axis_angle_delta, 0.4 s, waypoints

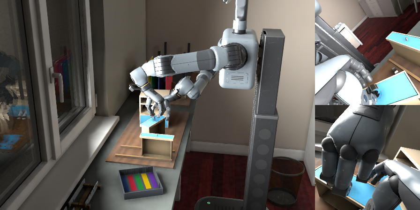R 436 20 130, 12 34 -93, 95 -31 1, 72, tips 17 1 123, 27 89 125, 6 89 124, -13 40 62. L 452 72 165, 1 -1 -100, 98 -20 1, 26, tips 17 -25 123, 25 -68 125, 6 -66 124, -13 -42 61. Base. Camera 99 1905 967, 17 -91 -37, -98 -18 1

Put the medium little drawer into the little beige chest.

right position: 0.0 0.0 0.0; rotation: -0.25 0.60 0.76 0.6; gripper: 7.1; thumb: 0.0 0.1 0.0; index: 0.0 0.0 0.0; middle: 0.0 0.1 0.0; ring: 0.0 0.0 0.5
left position: -0.1 0.0 0.0; gripper: 2.4; thumb: 0.0 -0.1 0.0; index: 0.0 0.1 0.0; middle: 0.0 -0.1 0.0; ring: 0.0 0.1 0.5
base: 0.1 0.0 0.0
